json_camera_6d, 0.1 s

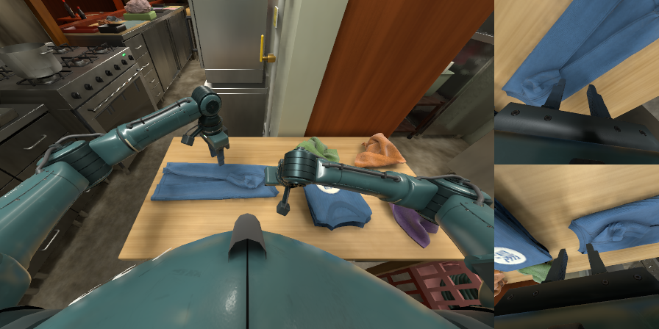R 103 53 532, 0 22 97, -100 0 0, 36. L -104 -24 577, 0 66 75, -60 -60 53, 42. Base. Head 0 49. Camera 1317, 0 -66 -75
{"right": {"position": [0.103, 0.053, 0.532], "rotation": [-0.002, 0.975, -0.223, -1.000, -0.002, 0.003], "gripper": 0.036}, "left": {"position": [-0.104, -0.024, 0.577], "rotation": [-0.800, 0.446, -0.401, -0.600, -0.599, 0.530], "gripper": 0.042}, "base": [0.000, 0.000, 0.000], "head": [0.001, 0.851]}

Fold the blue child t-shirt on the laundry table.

{"right": {"position": [0.089, 0.065, 0.539], "rotation": [-0.002, 0.982, -0.189, -1.000, -0.002, 0.003], "gripper": 0.036}, "left": {"position": [-0.082, -0.032, 0.583], "rotation": [-0.703, 0.534, -0.470, -0.711, -0.531, 0.461], "gripper": 0.042}, "base": [0.000, 0.000, 0.000], "head": [0.002, 0.851]}
